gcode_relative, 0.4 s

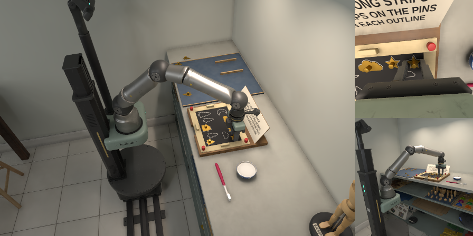R 562 -338 37, 0 0 -100, -1 -100 0, 32. Base. Camera 232 -1123 1010, 6 70 -71, 98 -16 -8

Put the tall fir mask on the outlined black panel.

G91 G1 X-4.6 Y18.7 Z26.4
